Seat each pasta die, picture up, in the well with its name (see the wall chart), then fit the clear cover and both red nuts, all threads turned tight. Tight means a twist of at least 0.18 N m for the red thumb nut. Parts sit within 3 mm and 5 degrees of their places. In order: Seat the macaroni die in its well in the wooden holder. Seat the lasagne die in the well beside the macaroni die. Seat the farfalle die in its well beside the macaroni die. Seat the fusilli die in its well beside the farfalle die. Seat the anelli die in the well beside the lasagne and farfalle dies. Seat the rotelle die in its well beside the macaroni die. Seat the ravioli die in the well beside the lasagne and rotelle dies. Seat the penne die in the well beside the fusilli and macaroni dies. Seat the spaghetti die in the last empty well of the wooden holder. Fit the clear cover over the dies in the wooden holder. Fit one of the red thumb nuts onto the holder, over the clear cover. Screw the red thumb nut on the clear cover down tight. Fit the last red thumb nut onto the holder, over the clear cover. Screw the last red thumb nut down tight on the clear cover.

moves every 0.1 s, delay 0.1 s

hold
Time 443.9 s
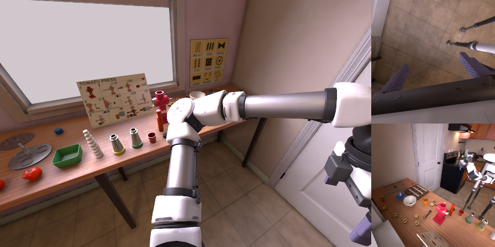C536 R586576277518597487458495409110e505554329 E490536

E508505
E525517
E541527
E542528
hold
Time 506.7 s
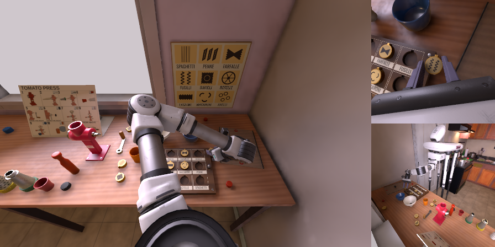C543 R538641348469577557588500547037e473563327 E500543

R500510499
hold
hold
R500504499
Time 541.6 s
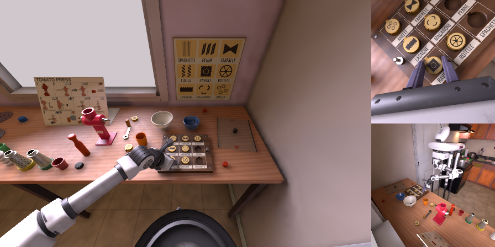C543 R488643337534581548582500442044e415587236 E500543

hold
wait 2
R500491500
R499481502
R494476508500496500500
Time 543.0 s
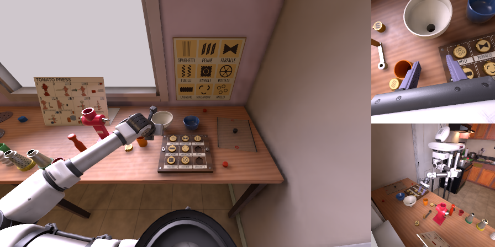C543 R464623368500579561600499501057e415579254 E500543

R461492550501469501500
R460497549501469502500
R461500549502470502500
R461506548502470502500
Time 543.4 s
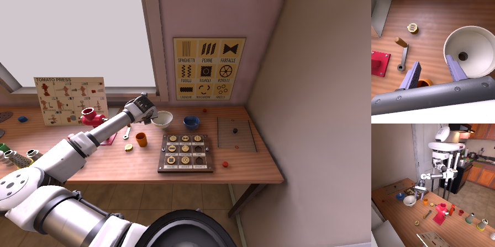C543 R448620388473579556590500544057e419577274 E500543

R461511547501469502500
R460517546501469502500
R460521544501471502500
R461528536501473502500
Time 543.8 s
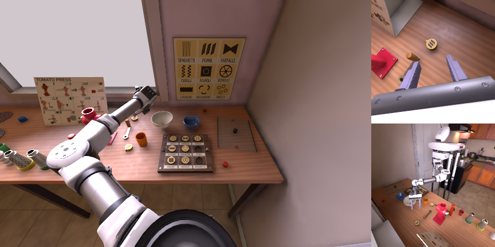C543 R432625408451578540563500578057e430578296 E500543

R463532529501476502500
R471530519501483502500
R481525509500490502500
R490515503500495501500
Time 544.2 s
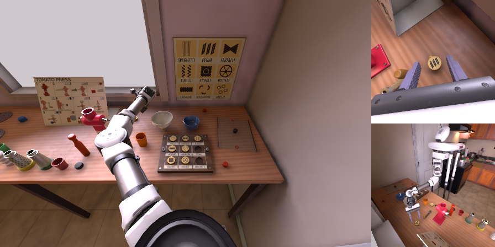C543 R419637419441577524537500593057e447584314 E500543

hold
hold
hold
R499506500
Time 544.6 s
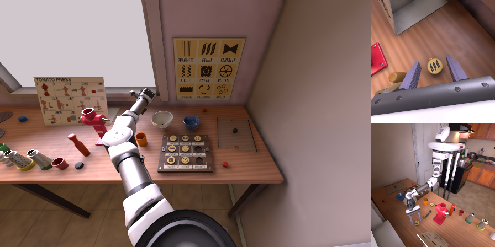C543 R417640419440577522534500594057e451587316 E500543

R499512500
R499515499
R500513499
R500508500
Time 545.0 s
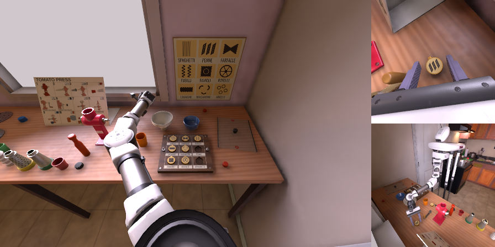C543 R417645419440577522534500594057e451588316 E500543

hold
hold
R500500500500500500471
hold
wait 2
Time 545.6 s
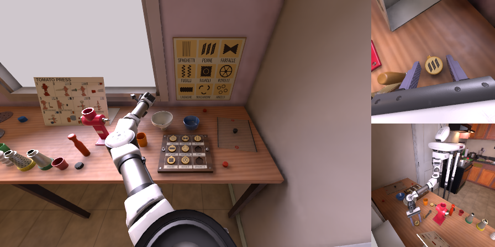C543 R417646419440577522534500594057e452589317 E500543

hold
hold
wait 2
R500491500
R501482499
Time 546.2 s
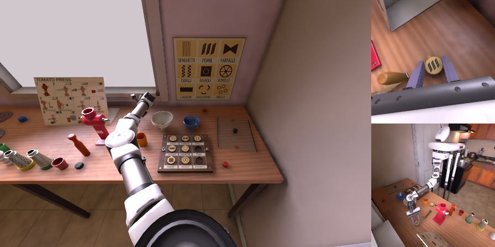C543 R417646419440577522534500594038e452589317 E500543

R504474497500502500500
R511471493500505500500
R521467487500510500500
R530465481500514500500
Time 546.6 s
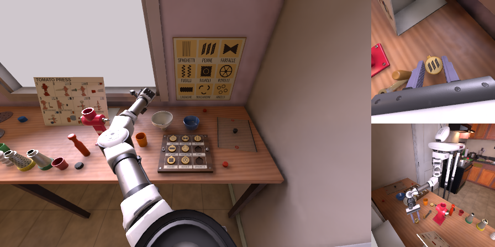C543 R419637418440577524537500593038e447585314 E500543

R537467477500516500500
R540472475500518499500
R542477474499519499500
R543480473499519499500
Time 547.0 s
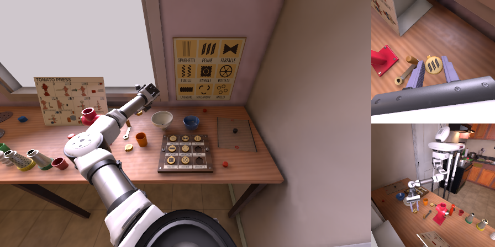C543 R433623409447576537557500582038e435578302 E500543

R545484473499519500500
R545489473500519500500
R546493473500519499500
R546496473500520499500
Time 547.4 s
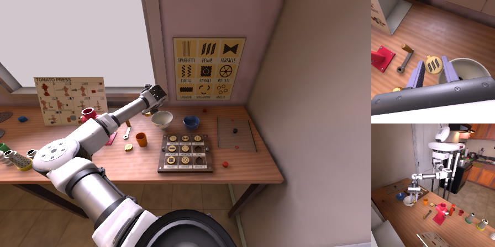C543 R451616398459576550577500563038e428574291 E500543

R546499473499520500500
R547502473499520500500
R547505473500519499500
R546507473500519499500
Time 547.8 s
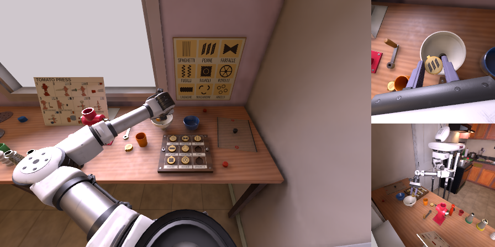C543 R470616386474577559592501539038e424574285 E500543

R546509473500520499500
R547512473500520499500
R546514473500519500500
R546515473499519500500
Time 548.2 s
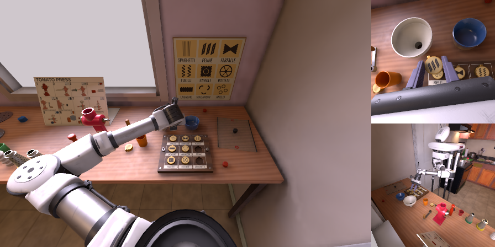C543 R490619375492576564599500512038e422577282 E500543

R546517472499520500500e502506503
R546520472500520499500e503510504
R545523473500519499500e503513506
R542525474500518500500e504515508
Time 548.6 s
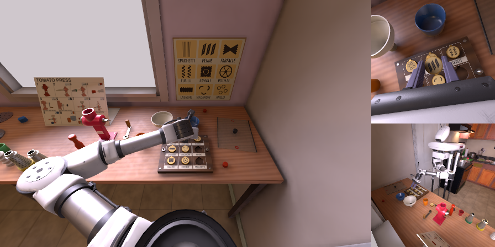C543 R509627363510577564599500484038e423582283 E500543

R531522481500513500500e505512508
R518516489500508500500e504510505
R508509495e501506502
R502503498
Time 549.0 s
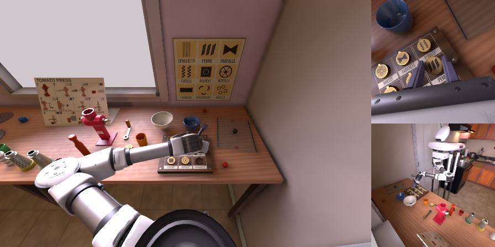C543 R522637355522576561594500465038e425587286 E500543

hold
hold
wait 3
R500499501
hold
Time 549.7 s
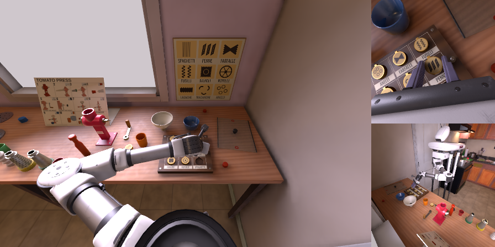C543 R523637355523577560593500464038e425588287 E500543

hold
hold
R499504499
R499508499
R499510499
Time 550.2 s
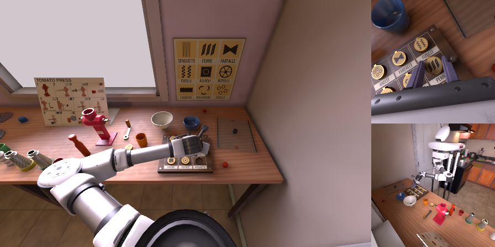C543 R522639355523577560593500464038e425588287 E500543

R500510499
R500510500
R500508500
R500505499
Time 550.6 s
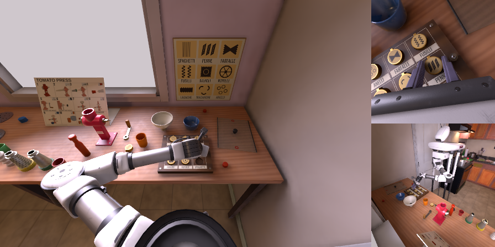C543 R522643355523576560593500464038e425591286 E500543

hold
hold
R500501500499500500510
hold
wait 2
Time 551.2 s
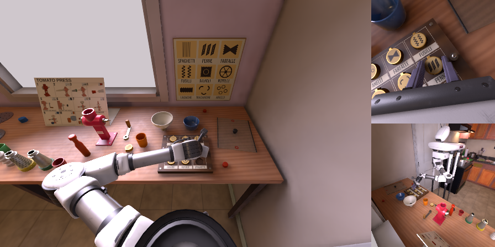C543 R522643355523576561593501464038e425592286 E500543

R500501500
hold
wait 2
R500491500
R498481500499499500500
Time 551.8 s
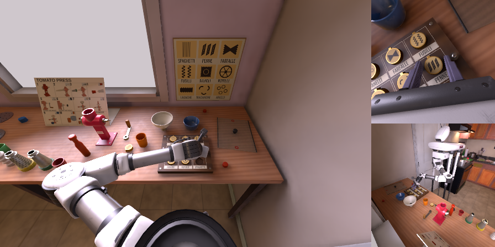C543 R522644355523577560593500464048e425592286 E500543

R489478501496494501500
R477481502492486502509e501478504
R464484503491478502500e499479500
R455485504492472502500e498483497
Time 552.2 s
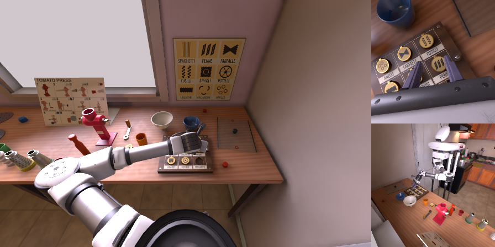C543 R518636355516580557596500474048e425585286 E500543

R449487504493469501500e495487492
R448489503494468500500
R448490502495468500500
R449489502496468499500
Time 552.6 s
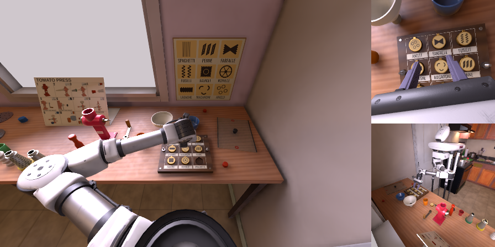C543 R498630356492586550599500516057e423579283 E500543

R449491502496468499500
R449492502496468499500
R450493501497468498500
R450493501497468497500
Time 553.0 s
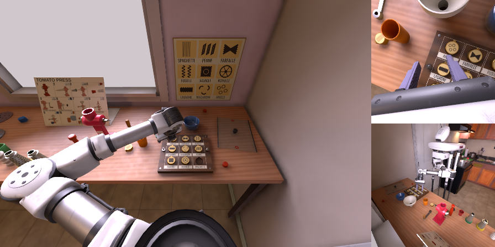C543 R476626357474589536581500558057e421577279 E500543

R450495501497468497500
R451496501497468497500e499483495
R452498501498469497500e499483495
R452500501499469496500e499493496
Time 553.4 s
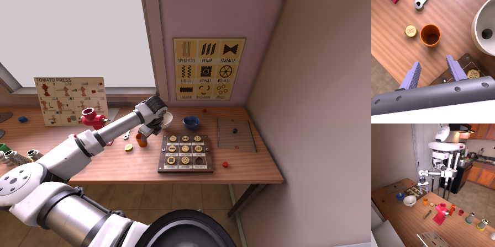C543 R456624358466592518546500589057e420574276 E500543

R454507501499469494500e499496496
R456512501499469494500e500492498
R459522501500470495500
R465532501501473495500
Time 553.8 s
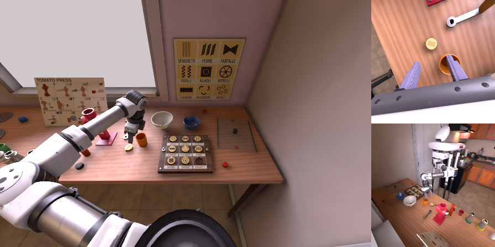C543 R436627358470595500502500600057e420571274 E500543

R476537500501481497500
R487532500501489499500
R496519500500495501500
R499507500
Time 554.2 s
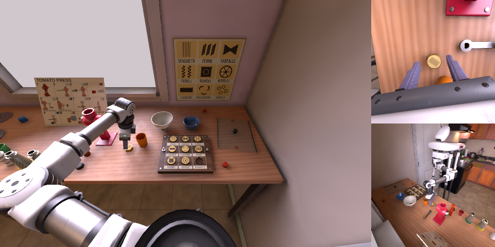C543 R425640358476597493473500596057e419578274 E500543

hold
hold
hold
hold
R503501500
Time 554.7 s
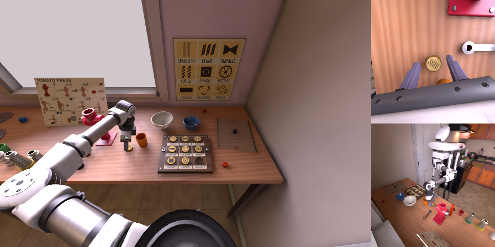C543 R425642358475596492471500596057e420579275 E500543

R505503499
R504507499
R501509500
R500511500
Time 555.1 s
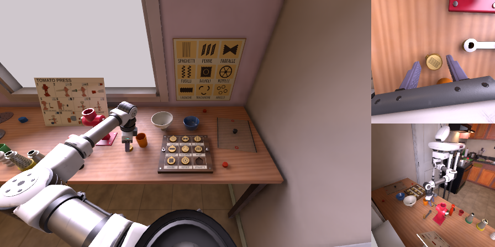C543 R426644358475596492472500596057e420580275 E500543

R500510500
R500506500
hold
hold
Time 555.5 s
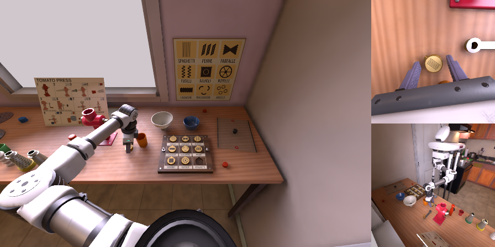C543 R426647358475596492471500596057e420582275 E500543

R500500500500500500471
hold
hold
hold
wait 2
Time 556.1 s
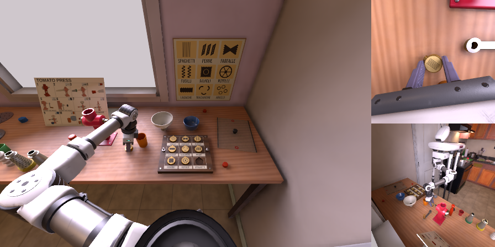C543 R426647358475596492471500596038e420582275 E500543

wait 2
R500492500
R501484498500501500500
R504479490500507499500
R510479481500515499500
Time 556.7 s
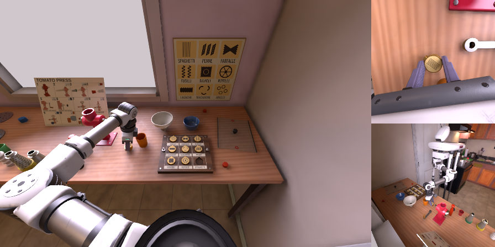C543 R427643357475596493473500596038e420580275 E500543

R518482475500523500500
R526485473500529500500
R533489478500532499500
R536492483499532499500
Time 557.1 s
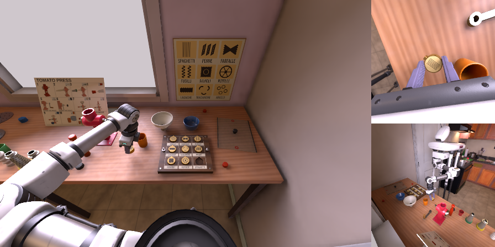C543 R435636347474596502508500600038e416575264 E500543

R539495488499532499500
R541497491500532499500
R543497493500532499500
R543497493500532500500
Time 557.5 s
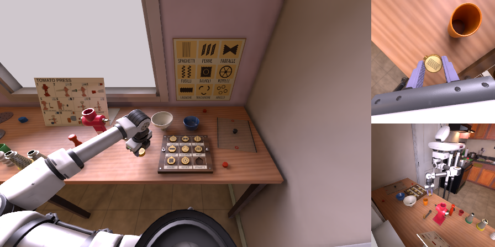C543 R452634342478597514552500585038e415573259 E500543

R544498495500532500500e500503505
R544499496500532499500
R545499496499532499500
R545500496499531500500
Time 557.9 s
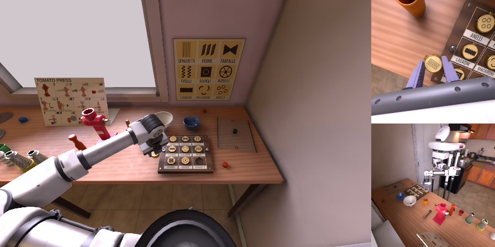C543 R470634340487597522585500552038e416574261 E500543

R545500497500531500500
R545500497500532499500
R546501497500532499500
R546501497500532499500
